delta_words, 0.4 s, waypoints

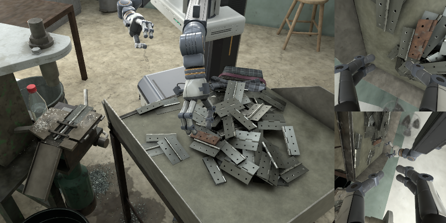R -80 538 1037, 40 11 -91, 35 -94 4, 26, tips 0 -22 146, 12 21 147, -12 21 147. L 97 624 652, 10 82 -57, 69 36 63, 64, tips 0 41 140, 12 -40 141, -12 -40 141. Camera 731, 0 65 76, 100 0 0

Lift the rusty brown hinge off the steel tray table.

R down 1 near 1 open 1t500500500i500501500m500501500 L right 27 down 24 near 18 tipaway 1 ccw 1 tipright 3 open 1t500500500i500499500m500499500
